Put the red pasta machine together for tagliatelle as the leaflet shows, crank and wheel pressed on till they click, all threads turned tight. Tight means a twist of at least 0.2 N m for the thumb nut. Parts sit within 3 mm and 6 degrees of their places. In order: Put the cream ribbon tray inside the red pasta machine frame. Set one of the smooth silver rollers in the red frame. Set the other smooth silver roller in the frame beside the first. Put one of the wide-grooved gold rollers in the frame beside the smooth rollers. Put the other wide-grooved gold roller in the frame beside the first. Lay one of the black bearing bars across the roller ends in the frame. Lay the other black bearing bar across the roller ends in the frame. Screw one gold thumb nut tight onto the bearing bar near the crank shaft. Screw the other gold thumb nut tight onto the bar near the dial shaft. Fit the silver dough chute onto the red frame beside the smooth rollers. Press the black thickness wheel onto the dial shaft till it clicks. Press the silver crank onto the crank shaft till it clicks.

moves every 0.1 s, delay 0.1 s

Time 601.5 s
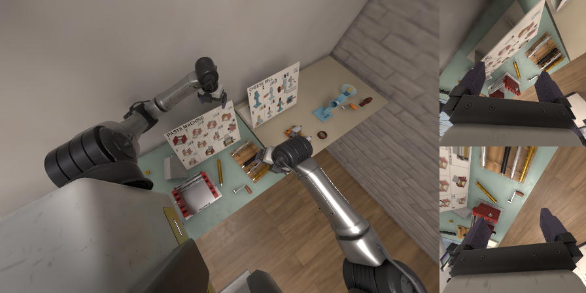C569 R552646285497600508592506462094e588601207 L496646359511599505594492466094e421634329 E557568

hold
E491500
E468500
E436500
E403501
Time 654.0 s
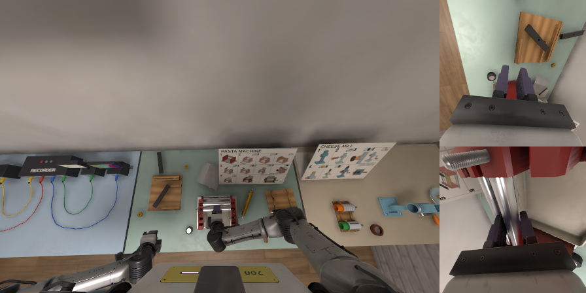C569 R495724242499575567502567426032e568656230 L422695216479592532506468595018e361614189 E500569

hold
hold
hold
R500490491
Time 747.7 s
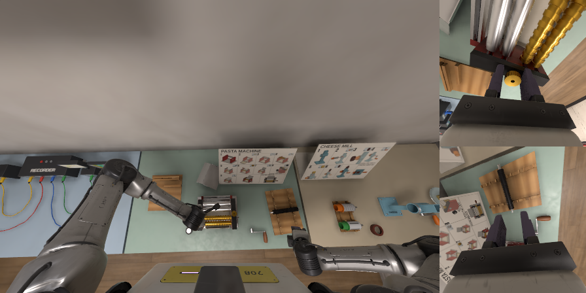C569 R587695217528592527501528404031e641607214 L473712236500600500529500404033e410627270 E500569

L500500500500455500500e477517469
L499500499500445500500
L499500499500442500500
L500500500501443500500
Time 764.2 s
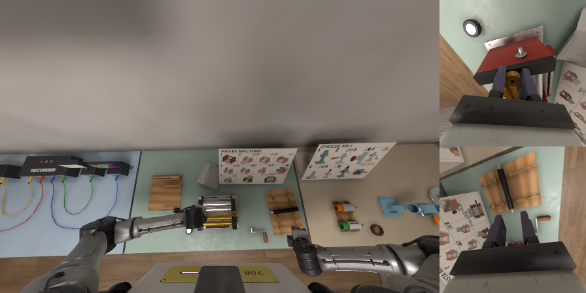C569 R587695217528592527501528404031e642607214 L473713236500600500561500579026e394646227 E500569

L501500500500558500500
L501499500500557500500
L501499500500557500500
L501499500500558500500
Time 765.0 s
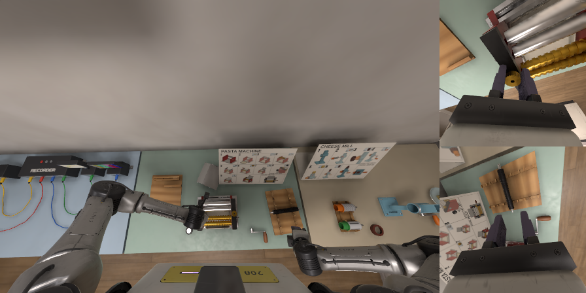C569 R587695217528592527501528404031e641607214 L473713236500600500567500426026e401634258 E500569

L500499500500553500510
L500499500500533500507
L500500500500511500500
hold
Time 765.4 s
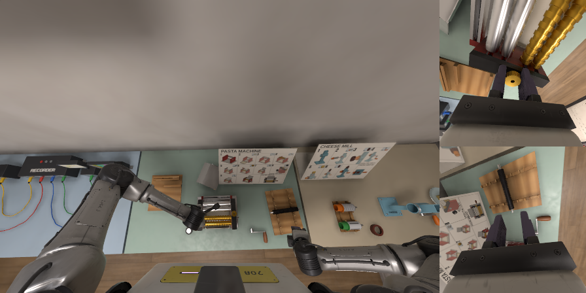C569 R587695217528592527501528404031e641607214 L473713236500600500522500402026e407629267 E500569

hold
hold
L500500500500496500500
L500499500500476500500
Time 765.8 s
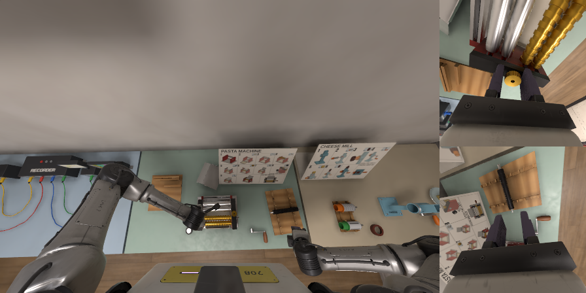C569 R587695217528592527501528404031e641607214 L473713236500600500525500403033e407630267 E500569

L500500500500454500500
L500500499500445500500
L500500500500443500500
L500500500500443500500
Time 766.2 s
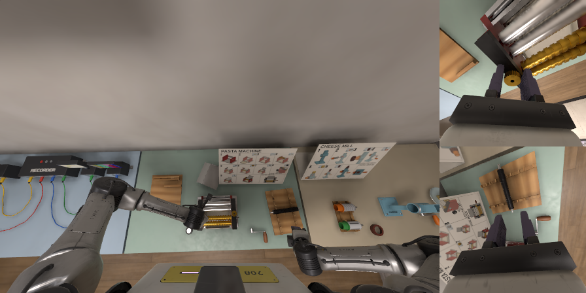C569 R587695217528592527501528404031e641607214 L473713236500600500585500448033e399636253 E500569

L499500500500443500500
L500500500501443500500
L500500500501443500500
L500501500500443500500
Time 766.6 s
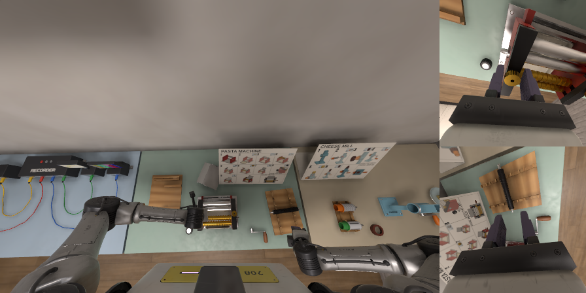C569 R587695217528592527501528404031e641607214 L473713236500600500595500531033e395642237 E500569

L500500500500443500500
L500500500500443500500
L501500500500443500500
L500500500500444500500
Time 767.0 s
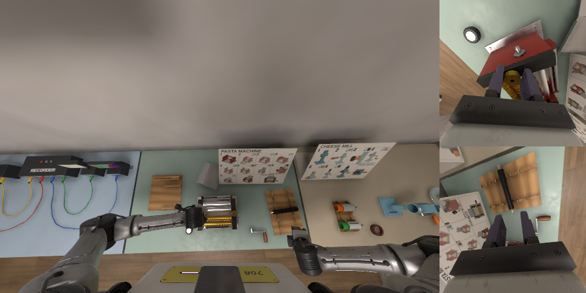C569 R587695217528592527501528404031e641607214 L473713236500600499537500593033e395647222 E500569

L500500500500444500500
L500500499500443501500
L501500500500443501500
L501500500501443500500
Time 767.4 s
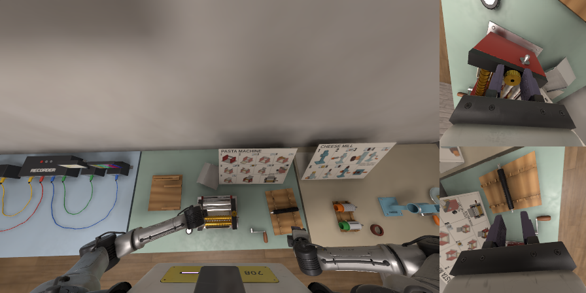C569 R587695217528592527501528404031e641607214 L473713236500600499453501588033e399651205 E500569

L500500500501443500500
L500500499500443500500
L500500500500443500500e525503462
L500500500500444500500
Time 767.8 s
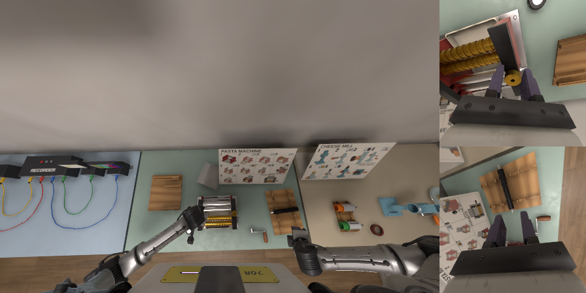C569 R587695217528592527501528404031e641607214 L473713236501600499402501521033e408653187 E500569

L500500500501444500485
L501500500501443501500
L501500500500447501500e539498469
L501500500500467500500
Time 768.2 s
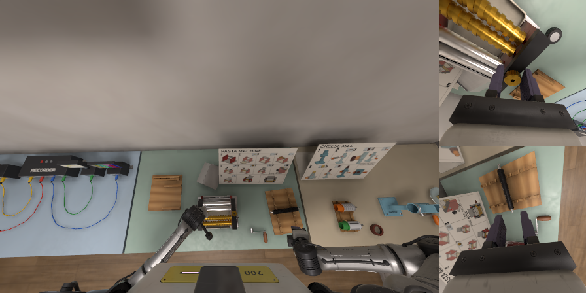C569 R587696217528592527501528404031e641607214 L473713236500600500420500441026e424652172 E500569

hold
L500500500500499500500
L500500500500500500492
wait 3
L500500500500504500500
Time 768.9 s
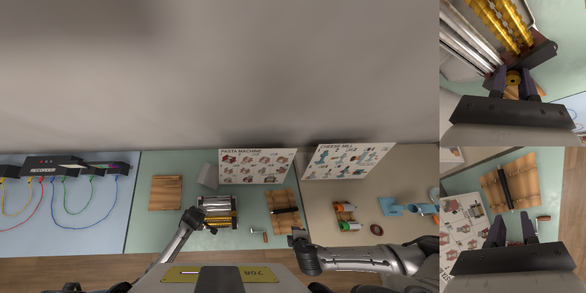C569 R587695217528592527501528404031e641607214 L473713236500600500426500433025e426652170 E500569

L500500501500524500500
L500500501500544500500
L501500501500553500500
L501500501500556500500e462500539
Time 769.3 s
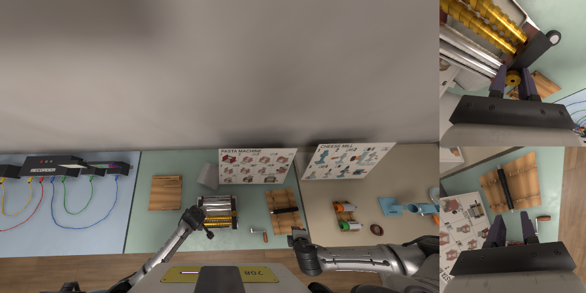C569 R587695217528592527501528404031e641607214 L473713236500600500404500471025e415653180 E500569

L501500501500556500500
L501500501500556500500
L501500501500556500500
L501500501500556500500
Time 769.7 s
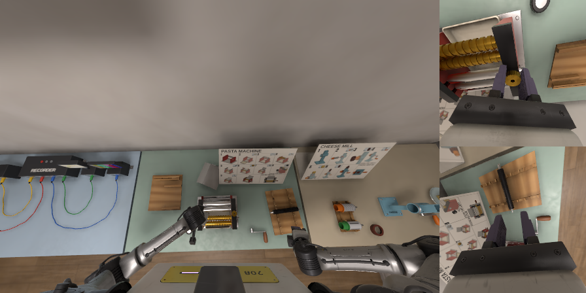C569 R587696217528592527501528404031e641607214 L473713236500600500415500552025e403652197 E500569

L501500501500556500500
L501500501500556500500
L501500501500556500500
L501500501500556500500
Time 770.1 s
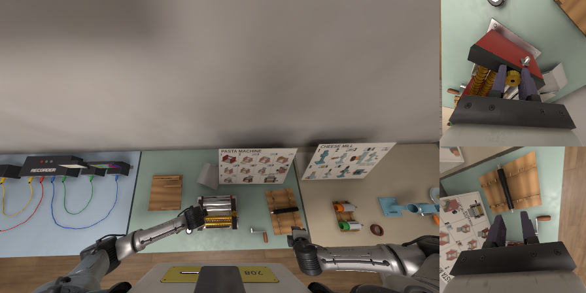C569 R587696217528592527501528404031e641607214 L473713236500600500482500598025e396649213 E500569

L501500501500556500500
L501500501500556500500
L501500500500556500500
L501500500500555500500
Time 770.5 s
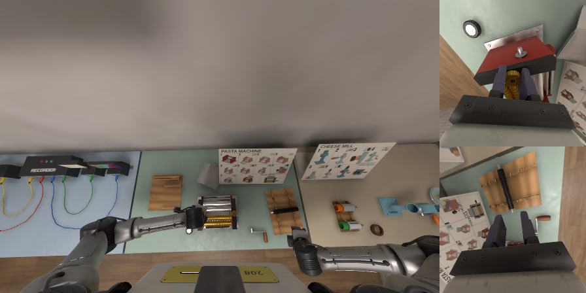C569 R587696217528592527501528404031e641607214 L473713236500600500562500578025e394645228 E500569

L501500500500555500500
L501500500500555500500
L501499500500555500500
L501499500500556500500
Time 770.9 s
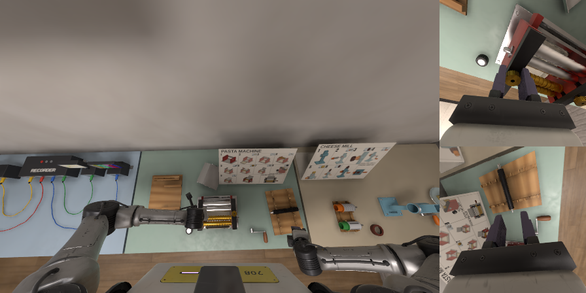C569 R587696217528592527501528404031e641607214 L473713236500600500600500507026e396640243 E500569

L501499501500556500500e512485539
L501499501500557500500
L501499500499557501500
L500499500500552501500
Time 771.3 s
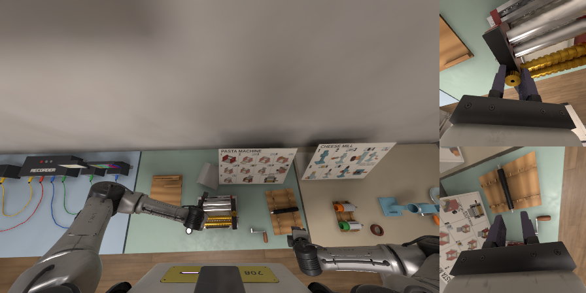C569 R587695217528592527501528404031e642607214 L473713236500600501571500430027e402633259 E500569

L500500500500533500500
hold
hold
hold
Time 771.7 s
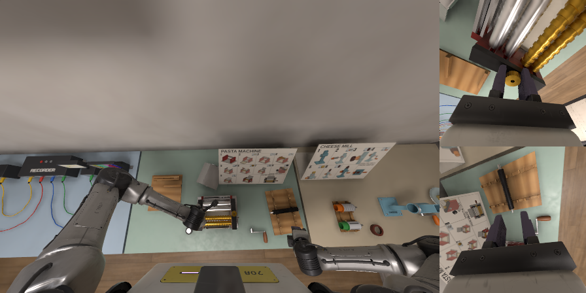C569 R587695217528592527501528404031e641607214 L473713236500600500539500408025e405631264 E500569

hold
L500500500500508500500
L500500500500514500500
L500500500500511500500
hold
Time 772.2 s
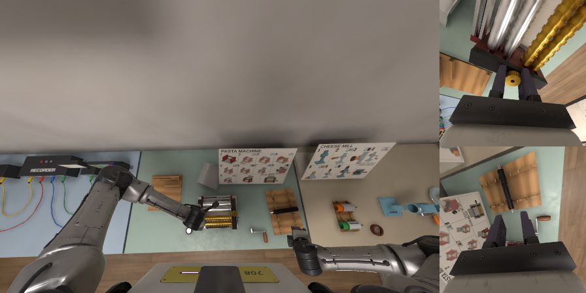C569 R587695217528592527501528404031e641607214 L473713236500600500529500404026e407630266 E500569

hold
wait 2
L500500500500501500514
hold
hold
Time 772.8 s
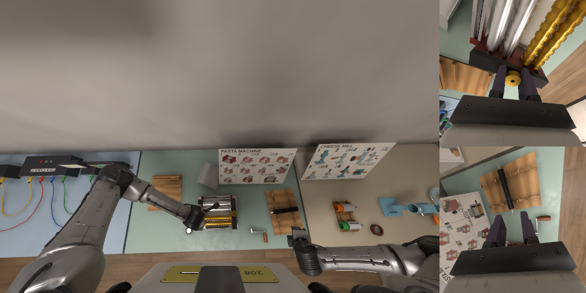C569 R587695217528592527501528404031e641607214 L473713236500600500528500404026e407630267 E500569

hold
hold
hold
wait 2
R483500509499502501496 L500485500
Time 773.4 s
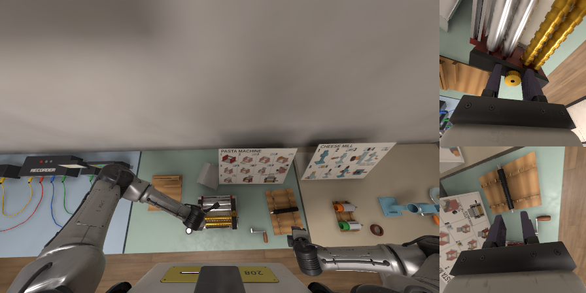C569 R587695217528592527501528404031e641607214 L473713236500600500527500404040e407630267 E500569

R465501519498503503500e484524519 L497471500501500501500
R453502526497504504500 L481472502503500502500
R451502528497505504500 L466480501506500503500e469487493
R449503527497505504500 L451487499509500504500e454490476
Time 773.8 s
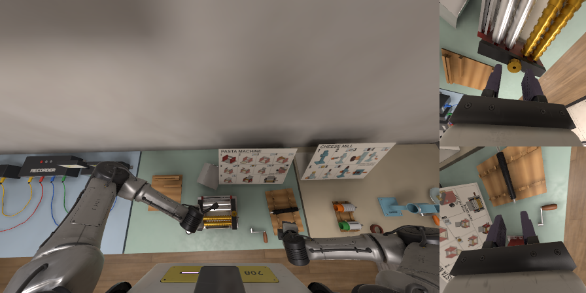C569 R572696226525594522495525403027e633619223 L468703236499600503527504404040e399624267 E500569

R449503527497505504500 L444491500511500505500e446490463
R449504528496505504500 L440493500511499506500e446485460
R450505528496505504500 L441493500511499506500e450480459
R450506528497505504500 L441493500512500505500e453476458
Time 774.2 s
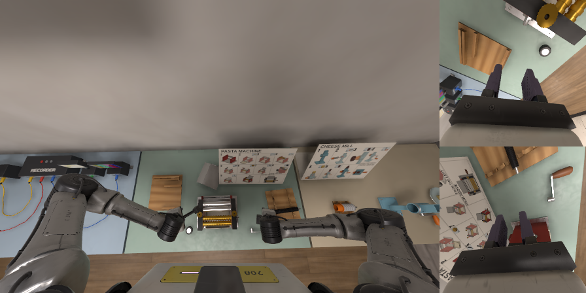C569 R550698238521597516486519403027e617632234 L443699236491598519526521406040e376618251 E500569

R450507527497505504500 L443494500511500505500e457473457
R450508528496505504500 L451494500509500504500e466475461
R450509528496505504500 L463495500507500503500e478479473
R451511527496505503500 L481497500504500502500e490489487
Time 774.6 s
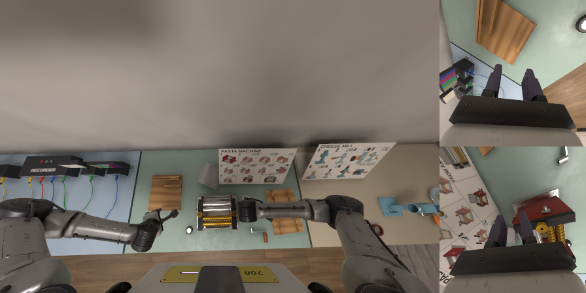C569 R528701250516598508477512403027e598641243 L420696236485593534524537410040e360607235 E500569

R451512527497505503500
R453515527497505504500
R453519526496505504500 L500501500
R454524525496505503500
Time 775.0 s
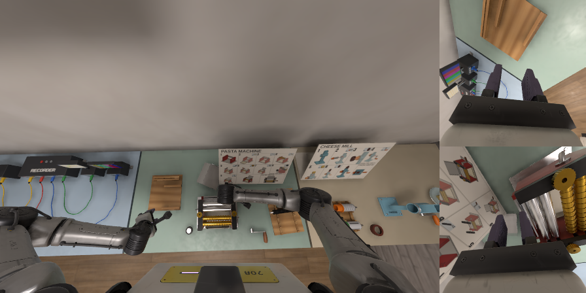C569 R507707262512599502469505405027e578646249 L417695236483592536524539411040e360606234 E500569

R458527523497504503500
R469527517497504503500
R479523511498503502500
R490514505499502501500
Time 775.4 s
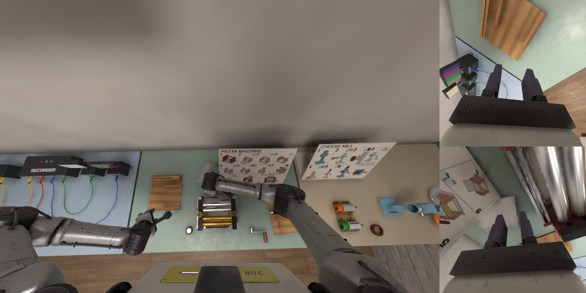C569 R490719272508600495463499407027e560648251 L417696236483592536524539411040e360606234 E500569

hold
hold
R501500500
hold
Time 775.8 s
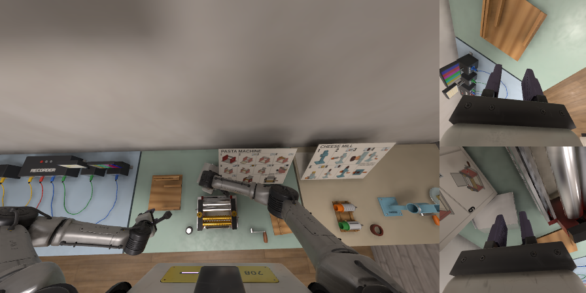C569 R489721272507600495462498408027e559648250 L417696236483592536524539411040e360606234 E500569

hold
hold
R495512502
R490523504501499499500
R488528504
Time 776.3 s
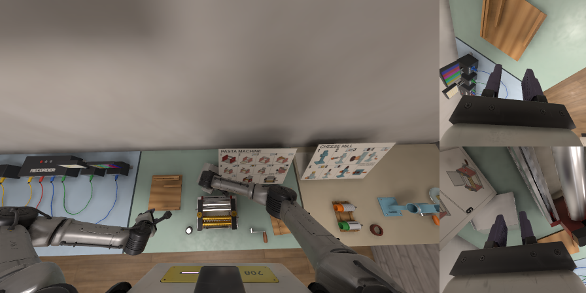C569 R487726273508600495462499407027e554649250 L417696236483592536524539411040e360606234 E500569

R490527504501500499500
R494524503501500499500
R498521501
R502518499
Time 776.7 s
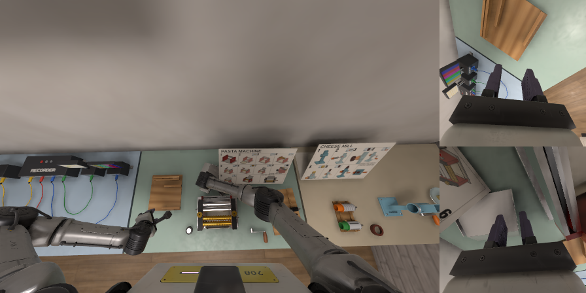C569 R484737274509600496463500407027e543649248 L417696236483592536524539411040e360606234 E500569

R504516498
R505515498
R506513498
R504508499
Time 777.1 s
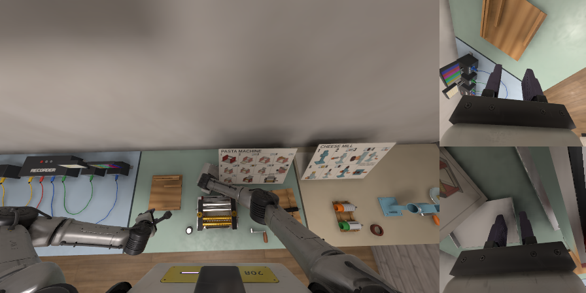C569 R486744273509600496463500407027e540649246 L417696236483592536524539411040e360606234 E500569

hold
hold
R500499500500500500474
hold
R500500500
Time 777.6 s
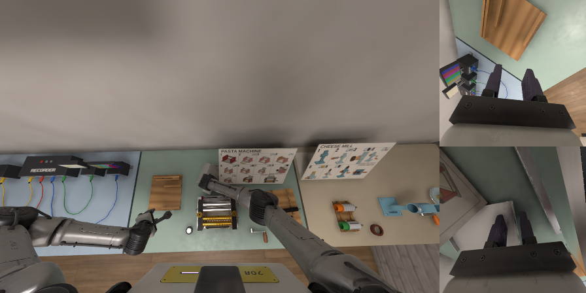C569 R486744273509600496463500407027e540649245 L417696236483592536524539411040e360606234 E500569

hold
hold
hold
hold
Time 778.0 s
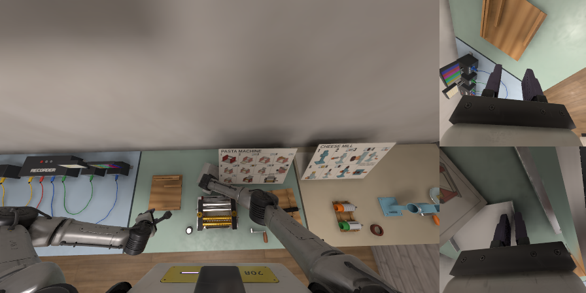C569 R486744273509600496463500407004e540649245 L417696236483592536524539411040e360606234 E500569

hold
hold
hold
R490492504
R481484508
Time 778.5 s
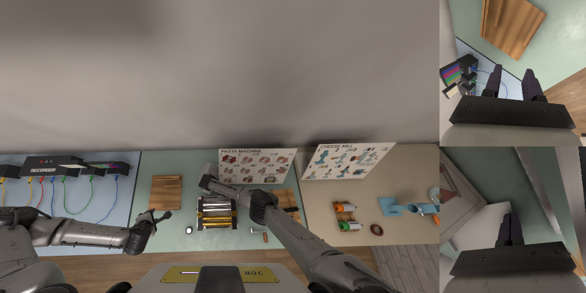C569 R486744273509600496462500407001e539649246 L417696236483592536524539411040e360606234 E500569

R478478509
R482476507501499500500e497493511
R488473506504493500500
R493470506508485500500
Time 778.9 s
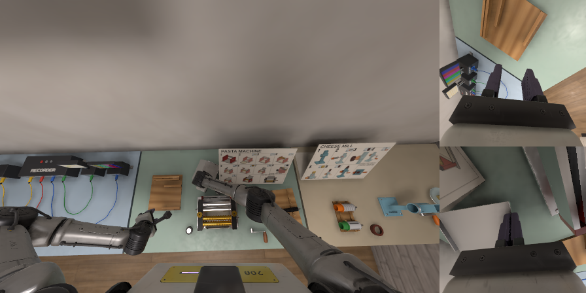C569 R477734277509600498464501407001e538646250 L417696236483592536524539411040e360606234 E500569

R500468503512478499500
R505466501514472498500
R508465500515470496500
R510465499516470494500
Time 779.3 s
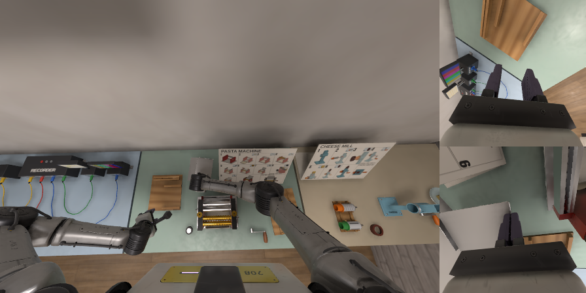C569 R478718278508597522506522403001e550644256 L417696236484592536524539411040e360606234 E500569

R512466498517470492500
R515467497517471490500e518484523
R517468496517472488500e515482523
R519470496517473486500e512481521
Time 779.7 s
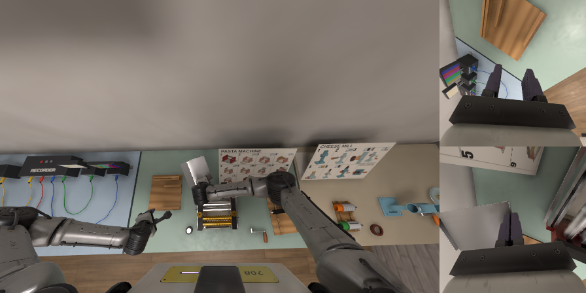C569 R484705277506588547546539420001e559638266 L417696236484592536524539411040e360606234 E500569

R522473494517475485500e509482519
R524475493517476483500
R527479491518477481500
R529483490518478480500e506490508
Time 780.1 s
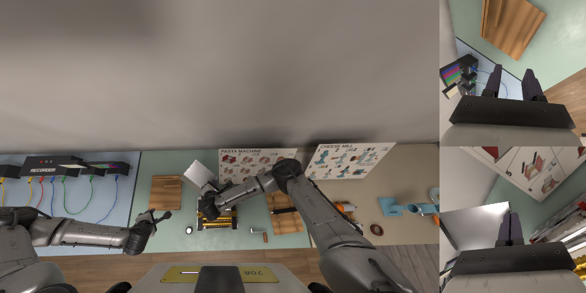C569 R494693274503572569581539456001e562630274 L417696236484592536524539411040e360606234 E500569

R530487490518480478500e513501497
R531492489519482477500e519510489
R530499488518485478500e520514484
R526504490516487480500e520515481
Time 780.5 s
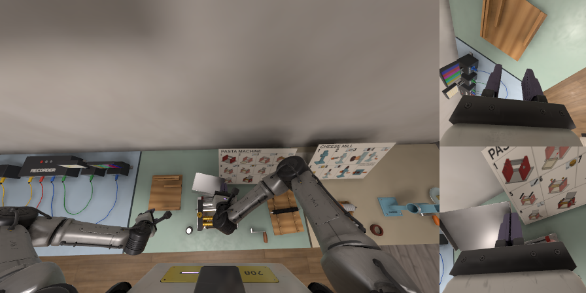C569 R507688269500550587598516491001e570632270 L417696236483592536524539411040e360606234 E500569

R515512494510492487500e516515480
R506516497504497495500e510514482
R501511499e505508489
R501504500500500500500
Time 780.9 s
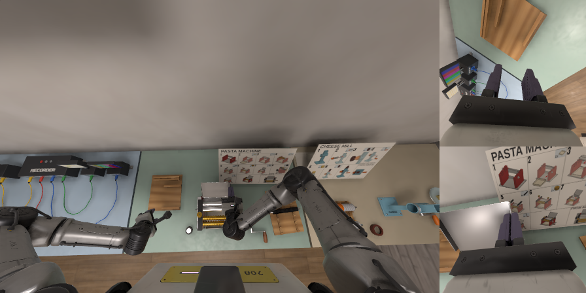C569 R513693266498539592600500502001e575638263 L417696236483592536524539411040e360606234 E500569

hold
hold
hold
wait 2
R499506501500500501500
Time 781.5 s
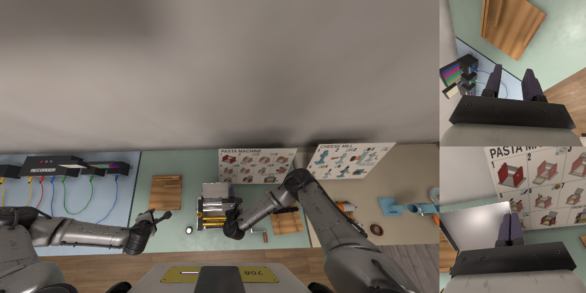C569 R513693266498539592600499502001e575638263 L417696236483592536524539411040e360606234 E500569

R499511502500500502500e504506491
R500511501500500502500e506508489
R501509500e506506490
R500508501501499501500e504505491
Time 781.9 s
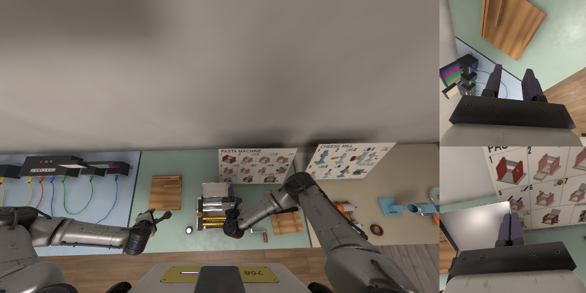C569 R513698267497539592600501502001e576640259 L417696236483592536524539411040e360606234 E500569

R500507500e504505491
R500506499e504505492
R500506499e504505492
R500507499
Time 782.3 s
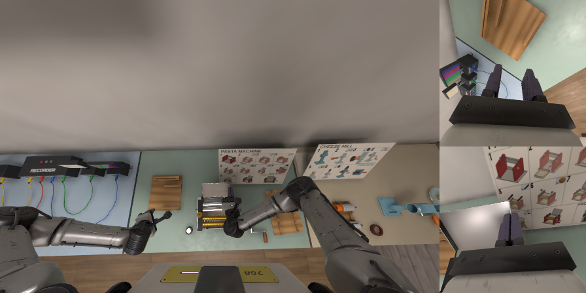C569 R513699267497537593600502503002e578642256 L417696237483592536524539411040e360606234 E500569

R500507499499500500500
hold
R501506497
R501505496
R501501496e503502496
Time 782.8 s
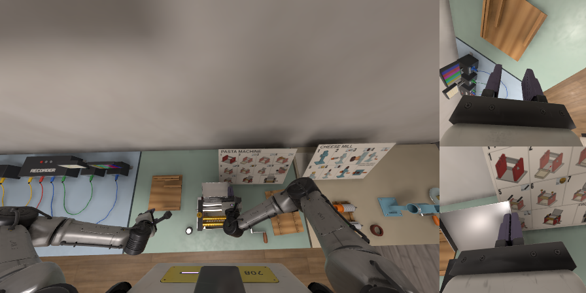C569 R513700268497537593600502503001e578642255 L417696237483592536524539411040e360606234 E500569

R500497496e506502495
R500495497e506502494
R500497499e505502493 L500499501
R500501498e504503492
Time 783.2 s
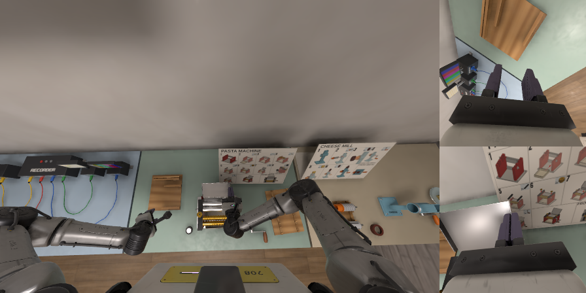C569 R512701266496538592600502503001e580645252 L417698235483592536525539411040e359608232 E500569

R500504499e504504491
R500505500e503505491
R500506500e502504492
Re501503494
